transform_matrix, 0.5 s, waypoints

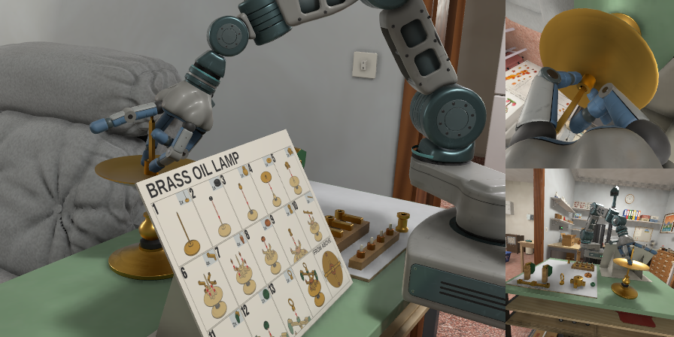R 610 232 195, 33 36 -87, -85 51 -11, 19, tips 0 -32 158, -23 0 98, 0 6 152, -126 0 136. Base. Camera -136 1074 498, 52 -81 -26, -84 -55 4
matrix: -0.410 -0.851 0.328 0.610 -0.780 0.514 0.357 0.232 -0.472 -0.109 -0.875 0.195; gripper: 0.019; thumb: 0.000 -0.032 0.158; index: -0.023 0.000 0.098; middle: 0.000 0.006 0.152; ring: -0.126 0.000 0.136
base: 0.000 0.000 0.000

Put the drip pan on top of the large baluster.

matrix: -0.410 -0.850 0.331 0.610 -0.780 0.515 0.357 0.231 -0.474 -0.111 -0.874 0.126; gripper: 0.005; thumb: 0.000 -0.022 0.154; index: -0.023 0.000 0.099; middle: 0.000 -0.005 0.144
